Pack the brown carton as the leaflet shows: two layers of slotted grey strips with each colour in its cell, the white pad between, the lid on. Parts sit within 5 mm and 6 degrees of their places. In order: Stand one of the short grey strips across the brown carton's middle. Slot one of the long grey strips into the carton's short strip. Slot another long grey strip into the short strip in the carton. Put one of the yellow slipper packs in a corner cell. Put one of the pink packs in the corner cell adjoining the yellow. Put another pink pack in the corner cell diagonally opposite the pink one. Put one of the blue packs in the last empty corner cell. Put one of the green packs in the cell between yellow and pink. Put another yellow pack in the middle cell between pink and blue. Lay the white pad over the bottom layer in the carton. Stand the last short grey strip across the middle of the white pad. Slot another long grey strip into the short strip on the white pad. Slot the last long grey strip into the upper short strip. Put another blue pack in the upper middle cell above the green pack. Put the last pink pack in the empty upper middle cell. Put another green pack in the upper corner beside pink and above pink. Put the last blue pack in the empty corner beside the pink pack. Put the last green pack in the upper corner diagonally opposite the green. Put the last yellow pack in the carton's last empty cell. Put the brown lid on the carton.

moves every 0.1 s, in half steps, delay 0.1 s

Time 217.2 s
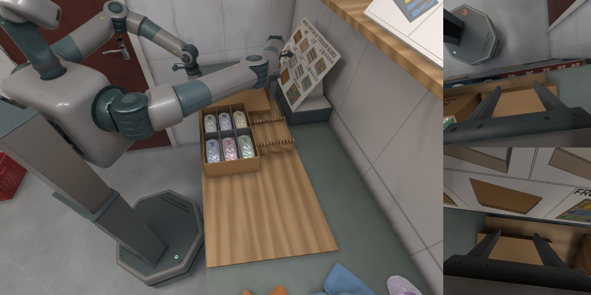C550 R552689504500600500508500400090e520607425 L453689495500600500492500600090e379581509

R496498499
L498498499
L500498500
hold
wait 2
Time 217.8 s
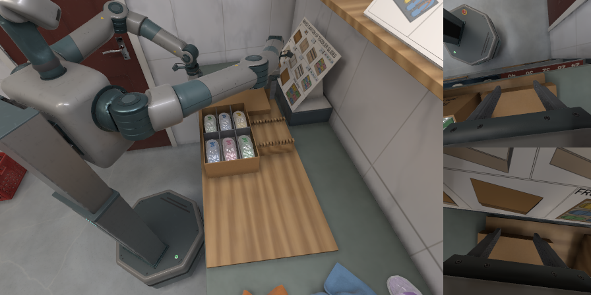C550 R552689504500600500508500400090e520607425 L454689495500600500492500600090e379581509

R497508497 L496510499
R497520497 L498522499
R496536499 L498538499
R496544499 L500544500
R494540498 L499540498
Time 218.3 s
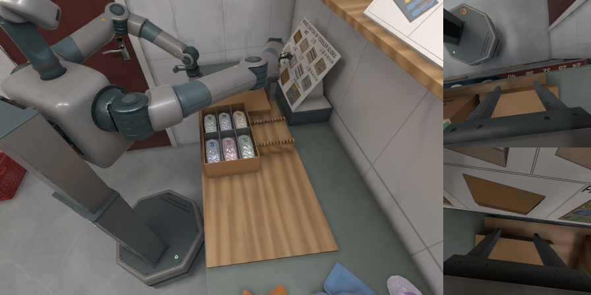C550 R552693504500600500508500400090e519610426 L454693495500600500492500600090e380585509

R493530496 L501530498
R483514495 L510516501
R474502495 L518506501
R476498496 L516500500
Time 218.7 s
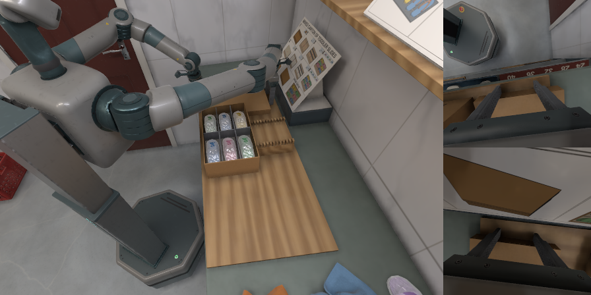C550 R550699504500600500508500400090e519612425 L455699496500600500492500600090e382588508

R482496497
R481490501 L510490501
R481478503 L506480502
R478458506 L503458505
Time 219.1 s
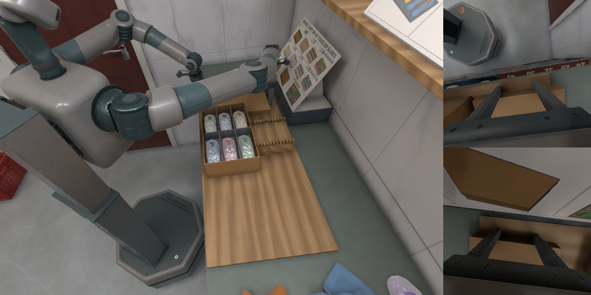C550 R550698503501600500508500400090e520612424 L456698496499600500492500600090e383588508

R476436506 L501436504
R478416504 L501414502
R481402503 L504398501e488440497
R483396502 L506392502
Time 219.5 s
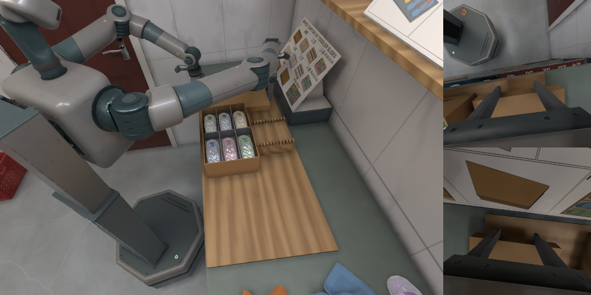C550 R549687504501600500508500400090e522605423 L455688496499600500492500600090e379580508

R484396498 L508392500
R483410485499504502500 L506408500499504498500
R484428469499510502500 L506424502499510498500
R482454437501520504500 L503452503499520498500
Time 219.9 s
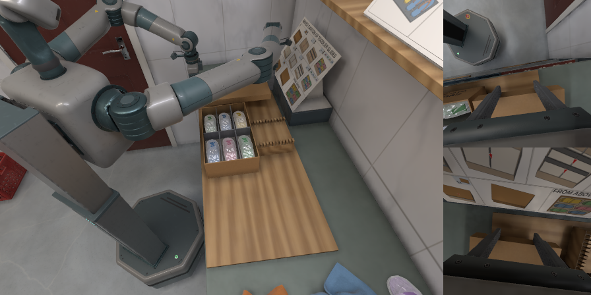C550 R549671503502600500506500400090e524597420 L454672497499600500494500600090e376570508

R477476409501528504500 L503474505501528498500
R471490391501534504500e553486386 L501488504501534498500
R465494385501536502500e548488382 L501494504499538498500
R458494385501538504500 L501494504499538498500
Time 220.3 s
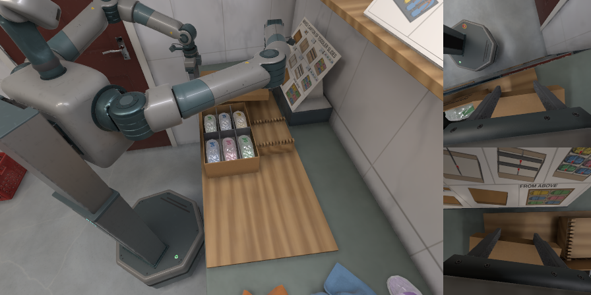C550 R548667487502600500488500401091e534594400 L454667498499600501512500599090e375570509

R452494388501538504500 L503496505499538498500
R447496390501538504500 L503494503499538498500
R440496393501538504500 L506496502499538498500
R435496395501538504500 L504494501499538498500
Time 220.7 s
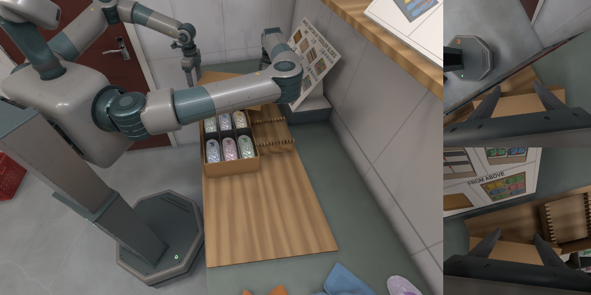C550 R542667467502600500465501406091e539594379 L453667500499600501535500594090e373572510

R430494398501538504500 L506496500499538498500
R423494401499538502500 L507496498499538498500
R420494404499538502500 L507496498499538498500
R414496411501538502500e499498427 L507496496497538497500
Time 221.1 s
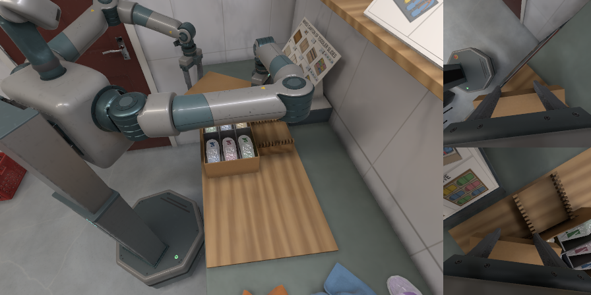C550 R531667449502600500444501417091e540595363 L453667502499600501556500583090e372574511

R409496413501538504500 L507496496497538497500e509508498
R404494418501538504500 L508496494499538498500
R402494424501536504500 L508496494498538499500
R409496436501532502500 L508496492498532499500
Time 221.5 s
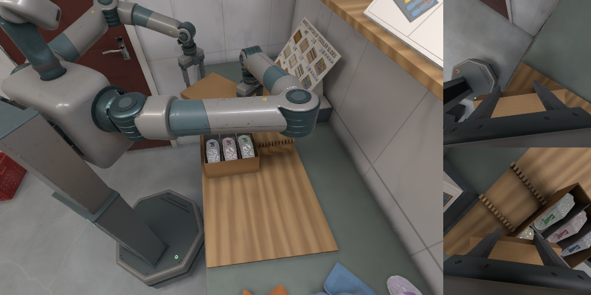C550 R517667433501600500426501433091e539594350 L453667503499600501574500567090e372575511

R424496453501526502500 L506498491498526499500
R449496474501516502500 L507496489499516498500
R472496490
L505496489
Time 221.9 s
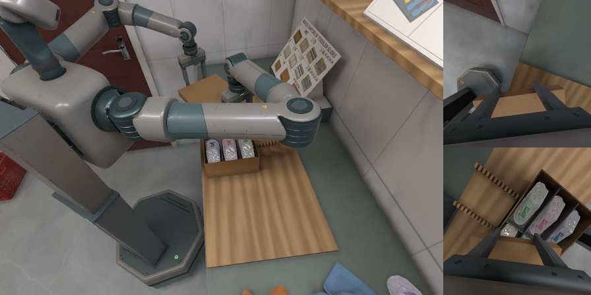C550 R506667424501600500417501445091e539595347 L454667503499600501583500555090e373576511

hold
hold
hold
B500500498
B500500495
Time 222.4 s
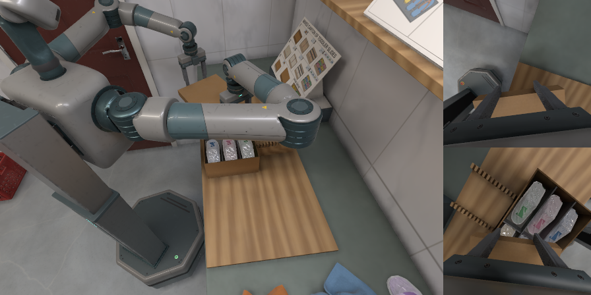C550 R506667424501600500416501445091e539595346 L454667503499600500584501555090e373576511

B499501492
B499501489
B499501487
B499501486
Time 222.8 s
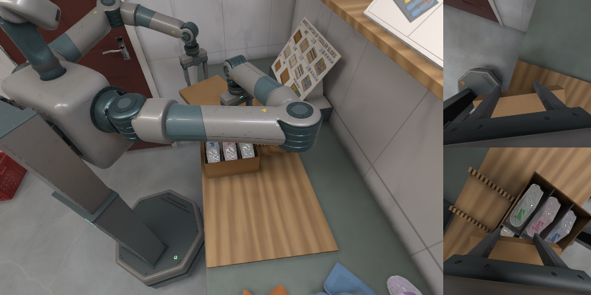C550 R507667420501600499415501448091e537595341 L457667501499600500585501553090e377576511

B499501485
B499501484
B499501483
B499501483
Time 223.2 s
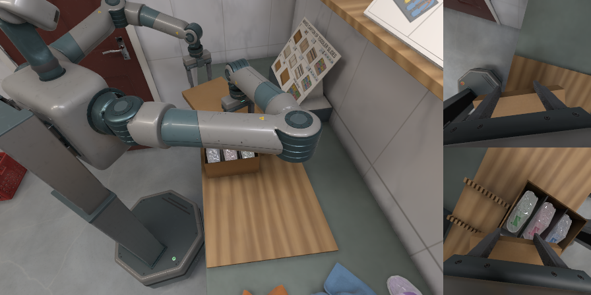C550 R508667414501600499413500451091e535595333 L462667496499600500587501549090e382576510

B499501483
B499501484
B499501486
B499501488
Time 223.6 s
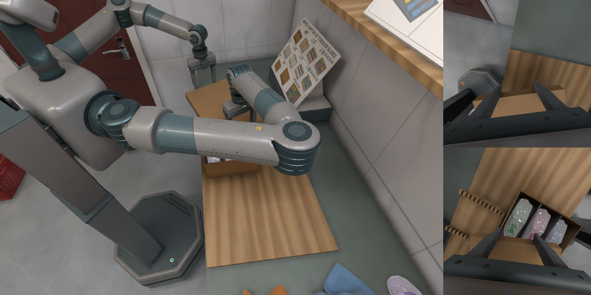C550 R509667407501600499410500456091e532595325 L467667492499600501590501544090e388576509

B500500489
B500500492
B500500495
hold
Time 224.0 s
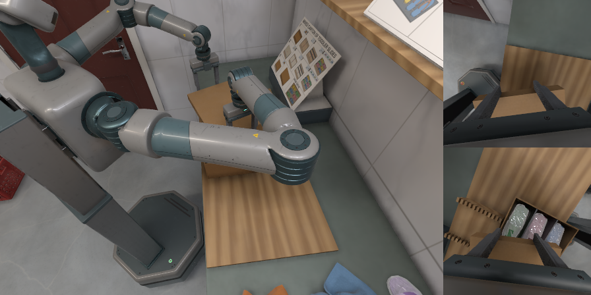C550 R510667403501600499409500458091e531595321 L470667489499600501591501542090e391576509

B500500498
B499501497
B499501494
B500500492
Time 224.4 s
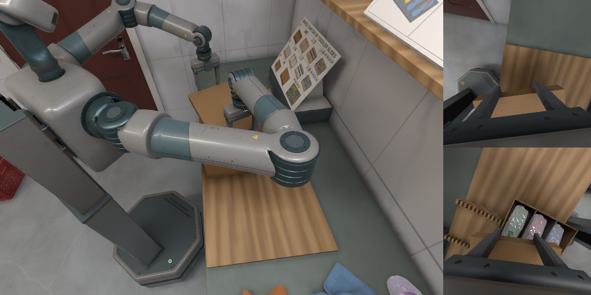C550 R510667402501600499409500459091e530595320 L471667488499600501591501541090e392576509

B500500489
B499501487
B499501485
B499501485
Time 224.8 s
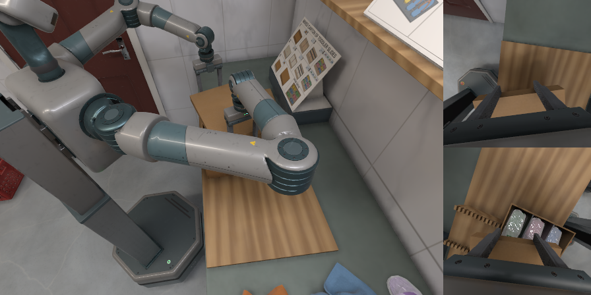C550 R511667397501600499407500462091e528595313 L475667484499600501593501538090e397576508

B499501484
B499501483
B499501483
B499501483
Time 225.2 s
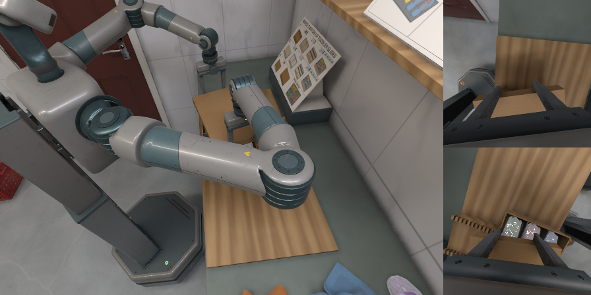C550 R511667390501600499406501467091e524595306 L479667479499600501594501533090e403576506

B499501484
B499501486
B499501488
B499501490
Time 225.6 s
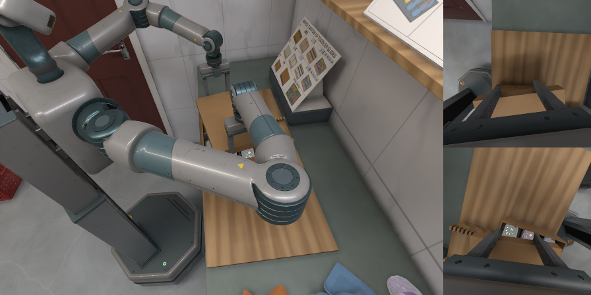C550 R511667383501600499404500471091e520595299 L483667474499600501596501529090e408576504

B500500493
B500500496
hold
B500500498
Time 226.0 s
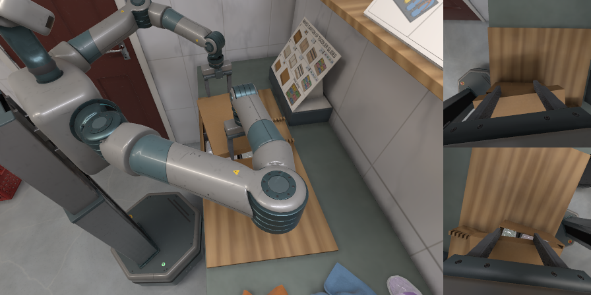C550 R511667381501600499404500473091e519595297 L485667472499600501596501527090e410576504

B500500496
B499501493
B499501491
B499501489
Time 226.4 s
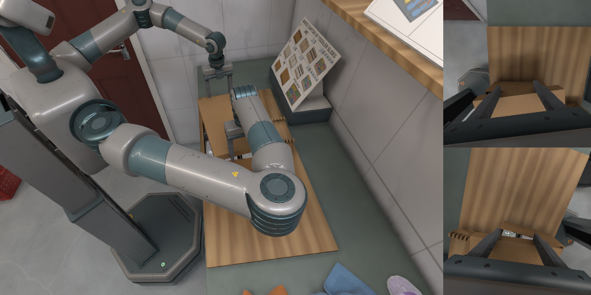C550 R511667379501600499403500474091e517595294 L486667470499600501597501526090e412576503

B499501487
B499501485
B499501484
B499501483
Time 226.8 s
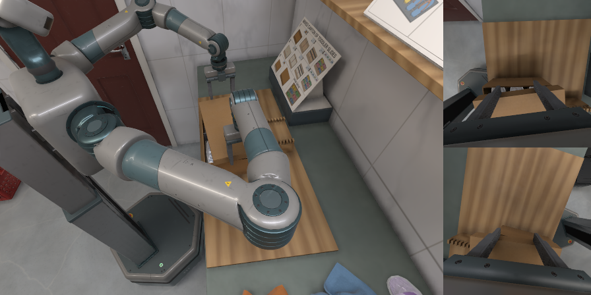C550 R510667373501600499402501478091e513595288 L489667465499600501598501522090e417576501

B499501483
B499501484
B499501484
B499501485
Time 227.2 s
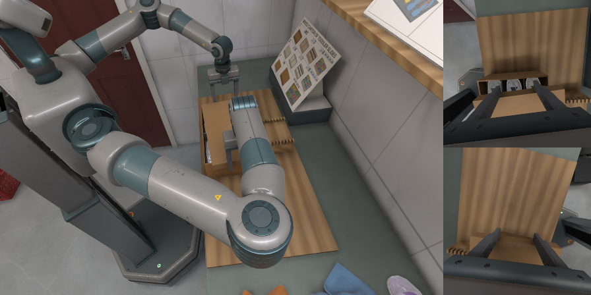C550 R509667366501600499401500483091e508595281 L493667459499600501599501517090e422576498

B500501487
B500500489
B499500491
B499500494
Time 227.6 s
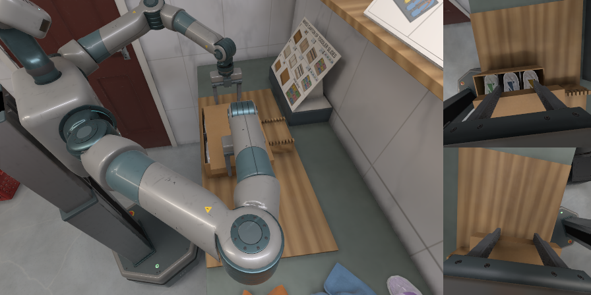C550 R508667361501600499401501486091e505595277 L495667455499600501599501514090e426576497

B500500496
hold
hold
hold
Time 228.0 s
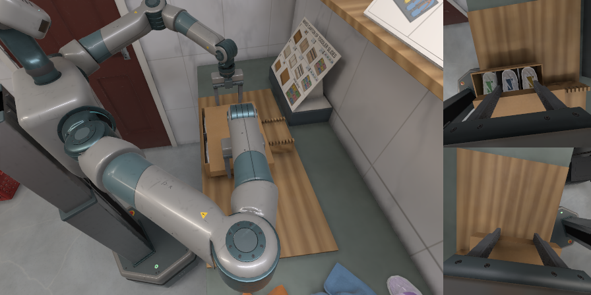C550 R508667359501600499401501488091e504595275 L496667453499600501599501512090e427576496

hold
hold
R492496514 L495496495
R487496524 L491498502
R479498538 L483500516
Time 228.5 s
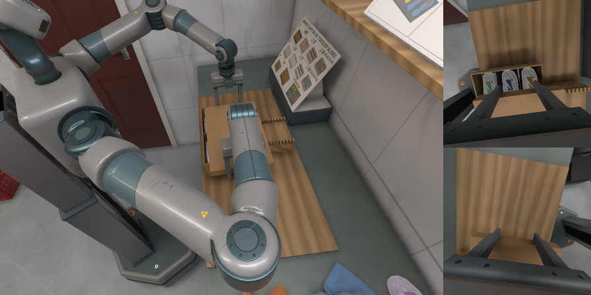C550 R508667359501600499401500488091e504595275 L496667453499600501599501512090e427576496

R472498550 L476500529
R465500559502500501500 L471500538
R463500560 L470500542499500498500
R465500559 L471502538
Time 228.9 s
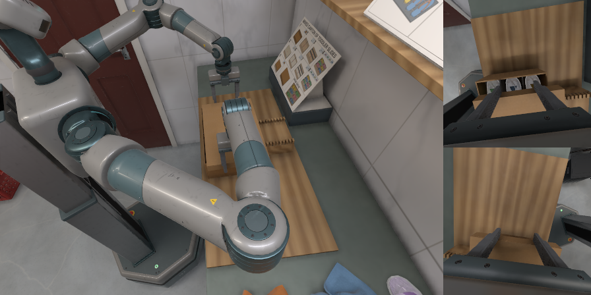C550 R503668368501600499401501488091e510595284 L492668462500600501599500512090e421576503

R469500554 L472502534498500499500
R474500543 L479500523
R481500532 L484500512
R489502518 L491502504
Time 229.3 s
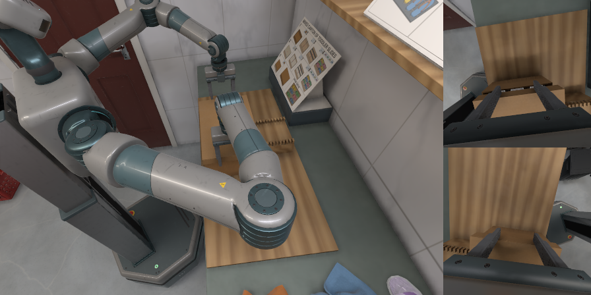C550 R499669374501600499401500489091e513595292 L488669468500600501599500511090e417576507

R494508509 L494508500
R496508501 L496510499
R496508499 L496510501
R498506499 L498506501
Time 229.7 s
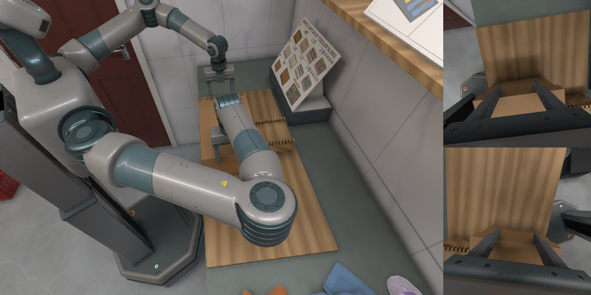C550 R499670374500600500401500489091e513596292 L488670469500600500599500511090e417577508

R498506499 L496506501
R498508499 L496508501
R498512499e501502504 L496512499
R496518501500500500500e503504505 L498518499
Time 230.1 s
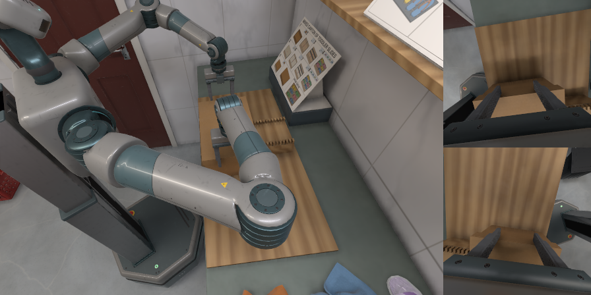C550 R499672374500600500401500488090e513597291 L487672469500600500599500512090e417578509

R496522501e503506505 L498524499
R498524501e503508505 L498526499
R498524501 L498524499
R498518501 L496518499
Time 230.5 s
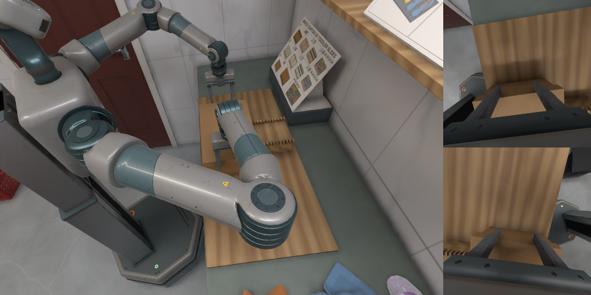C550 R499676374500600500401500488090e513597292 L488676469500600500599500512090e417580508

R496512501 L496512499
R495500495 L497504505499500498500
R494488490502500501500 L496494514
R494460490 L496466514499500498500
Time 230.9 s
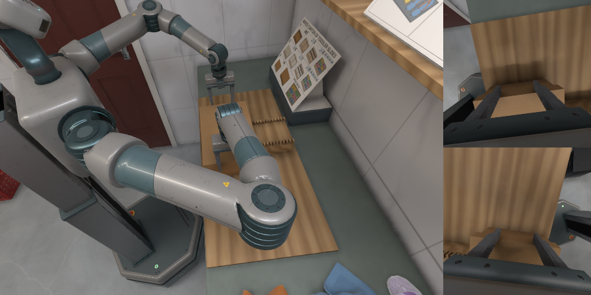C550 R499678373500600500401500488090e513598291 L487679470500600500599500512090e417582509

R497432497 L496436507e486466505
R495420509 L497418495e491450495
R494426523 L497420481
R492452544 L503446459
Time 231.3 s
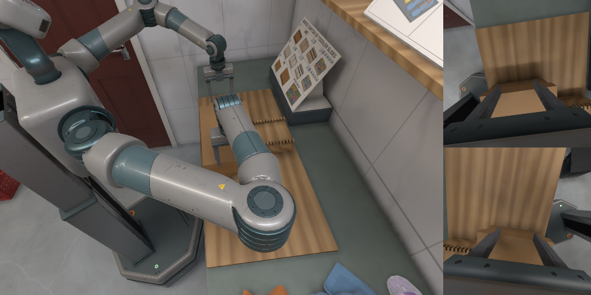C550 R498668374500600501401500488090e512595289 L487668470501600499599499512090e415577510

R493476558 L505472441
R493494558 L505492443
R492498544 L504498455
R492498523 L499498475
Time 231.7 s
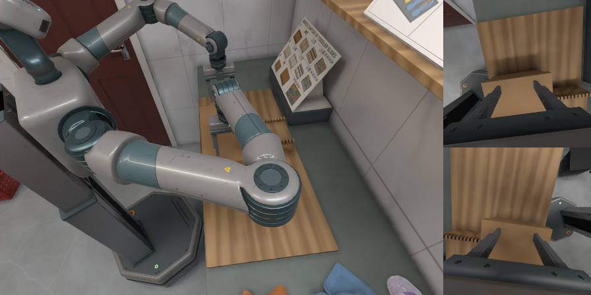C550 R498663383500600500401500488090e516592299 L489664461501600499599499512090e418572506

hold
hold
hold
hold
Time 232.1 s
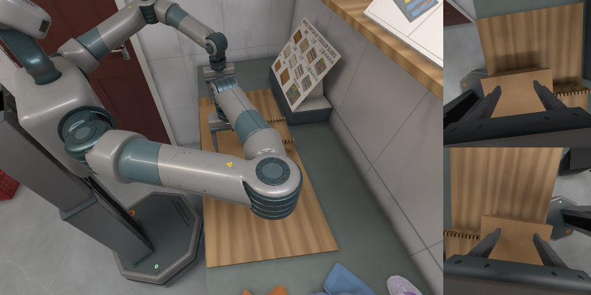C550 R497663385500600501401500488090e518592302 L489663459501600499599499512090e419572504

hold
R498498501
R498504501 L498504501
R498514501 L498516499
R498528499e501508502 L498528501
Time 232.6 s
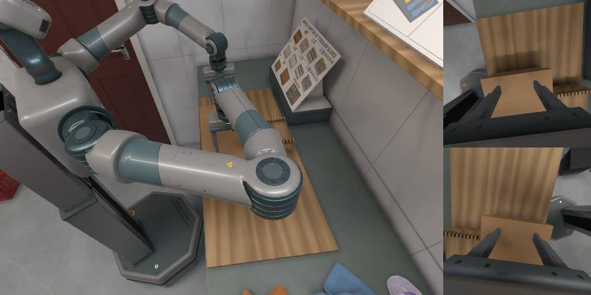C550 R497664385500600501401500488090e518592302 L489664459501600499599499512090e419572504

R498536499 L498536499
R498536499 L498536501
R496530501 L498528499
R498520501 L496520501
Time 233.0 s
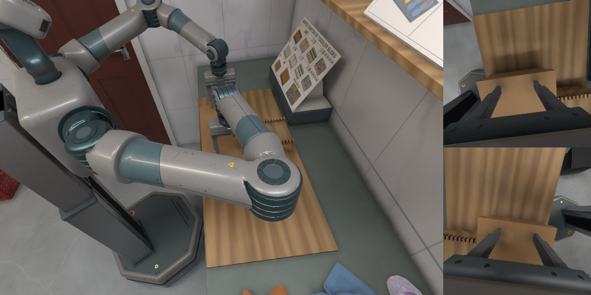C550 R497670385500600500401500488090e518594303 L489670459501600499599499512090e420576504

R498514499 L496516501
R498510499 L496510501
hold
hold
